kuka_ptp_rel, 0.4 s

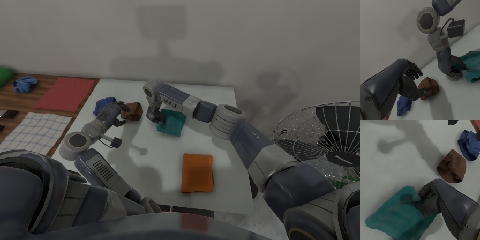R joints -23 66 -67 39 59 -77 -34, 485 137 821, 7 -50 -86, 0 87 -50, 6, tips 16 39 122, 21 60 125, 4 59 125, -13 56 122, -28 57 109. L joints 87 -16 -41 127 44 -75 -55, 422 281 938, 49 -7 -87, -86 13 -50, 36, tips 15 -21 124, 21 -72 126, 4 -72 125, -12 -73 122, -27 -75 110. Torso joints 583. Base. Head 5 57. Camera 103 7 1431, 54 5 -84, 9 -100 0

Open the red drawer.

R: PTP_REL {A1 0.94, A2 0.22, A3 0.08, A4 1.94, A5 -0.17, A6 -1.24, A7 0.70}
R: GRIP(0.0)
R: SET_thumb({thumb_x 0.1, thumb_y 1.6, thumb_z -0.9})
R: SET_index({index_x 0.1, index_y -2.2, index_z -0.3})
R: SET_middle({middle_x -0.2, middle_y -1.0, middle_z -0.2})
R: SET_ring({ring_x 0.0, ring_y -2.0, ring_z 0.0})
R: SET_little({little_x 0.9, little_y -0.9, little_z 0.0})
L: GRIP(35.7)
